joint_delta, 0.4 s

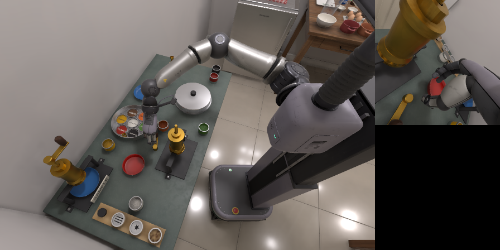R joints 104 30 60 72 144 51 115, 562 -36 989, 0 0 -100, 10 99 0, 36, tips 13 15 104, 20 64 105, 5 64 105, -8 34 56. Torso joints 825. Base. Camera 445 327 1652, -2 -54 -84, -100 0 3

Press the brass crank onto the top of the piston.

R356445557341491553353499t500500500i500500500m500500500r500500501 B500500500
